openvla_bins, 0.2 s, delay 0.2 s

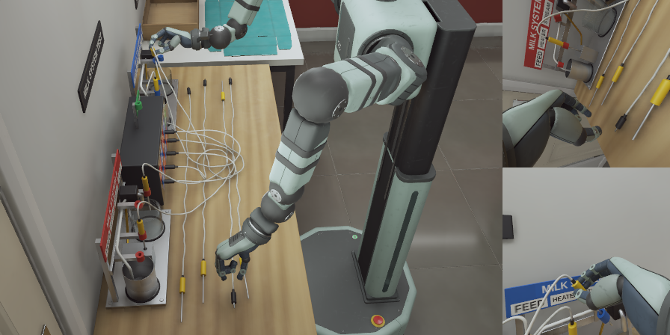R -291 -356 1582, -73 66 -18, -68 -72 13, 8, tips 14 30 103, 20 51 105, 5 51 105, -9 36 47. L -43 237 1147, 0 92 40, 100 -2 5, 12, tips 13 -22 104, 12 -57 105, 5 -36 62, -8 -34 55. Base. Camera 1039, 1 -73 -68

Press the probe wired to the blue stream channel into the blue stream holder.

128 128 126 128 128 128 20 128 120 130 129 133 130 128 133 130 128 128 128 128 128 128 128 128 128 36 128 128 128 128 128 128 128 128 128 128 128 128 128 128 128
